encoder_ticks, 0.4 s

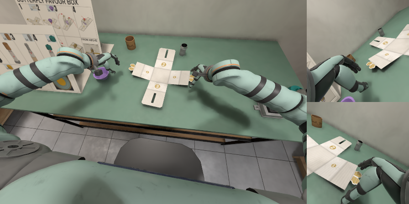R joints 55 55 -51 119 60 -84 109, 518 -119 55, 3 32 -95, 99 -10 0, 81, tips 13 -10 103, 18 89 104, 3 90 105. L joints 30 80 -28 122 63 -49 63, 508 273 87, 17 -22 -96, -96 18 -21, 36, tips 13 -15 104, 17 -63 105, 4 -66 105. Torso joints 198. Base. Camera 155 12 495, 41 9 -91, 15 -99 -3
2677,2668,1467,3401,2732,1090,3290,81,13,-10,103,18,89,104,3,90,105,2391,2956,1729,3437,2766,1487,2764,36,13,-15,104,17,-63,105,4,-66,105,198,0,0,2048

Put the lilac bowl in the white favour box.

2677,2668,1466,3401,2732,1089,3291,81,12,-11,104,18,89,104,3,90,106,2102,3039,1922,3497,2539,1667,2806,28,13,-19,104,17,-59,105,4,-59,105,198,0,0,2048
